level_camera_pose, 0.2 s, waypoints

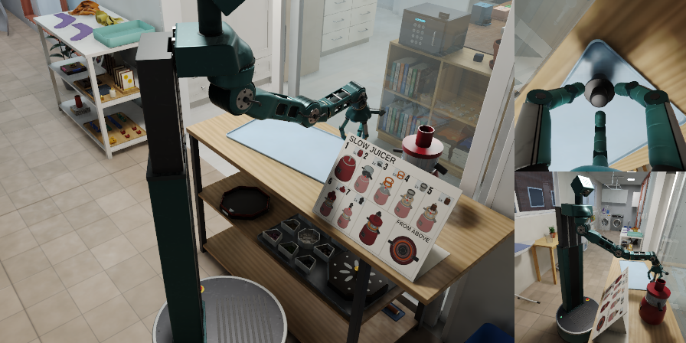R 390 985 1678, 0 100 0, -56 0 -83, 52, tips 0 -35 152, 28 16 153, -30 17 152. Base. Camera 1060, 0 56 83, 100 0 0
R598746670500600500444500417052t500500500i500500500m500500500 B500500500

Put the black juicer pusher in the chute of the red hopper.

R598747670500600500444500417043t500504500i495497500m504498500
